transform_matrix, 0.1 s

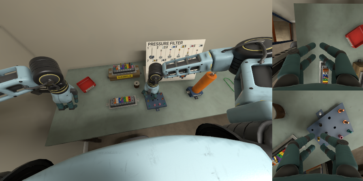R 392 -158 80, 0 0 -100, -59 -81 0, 13, tips 19 -14 131, 19 15 131, -19 15 131, -19 -15 131. L 359 267 202, 1 25 -97, 100 -3 0, 9, tips 19 12 131, 19 -12 131, -19 -13 131, -19 12 131. Base. Head -11 58. Camera 120 -14 617, 52 -10 -85, -19 -98 0
right matrix: 0.810 -0.587 -0.004 0.392 -0.587 -0.810 0.002 -0.158 -0.004 0.001 -1.000 0.080; gripper: 0.013; thumb: 0.019 -0.014 0.131; index: 0.019 0.015 0.131; middle: -0.019 0.015 0.131; ring: -0.019 -0.015 0.131
left matrix: 0.024 1.000 0.008 0.359 0.969 -0.025 0.247 0.267 0.247 0.002 -0.969 0.202; gripper: 0.009; thumb: 0.019 0.012 0.131; index: 0.019 -0.012 0.131; middle: -0.019 -0.013 0.131; ring: -0.019 0.012 0.131
base: 0.000 0.000 0.000
head: -0.190 1.016

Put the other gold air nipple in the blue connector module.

right matrix: 0.815 -0.579 -0.002 0.391 -0.579 -0.815 -0.005 -0.164 0.001 0.005 -1.000 0.061
left matrix: 0.024 1.000 0.008 0.360 0.968 -0.025 0.248 0.267 0.249 0.002 -0.969 0.201; gripper: 0.008; index: 0.019 -0.013 0.131; middle: -0.019 -0.013 0.132; ring: -0.019 0.013 0.131
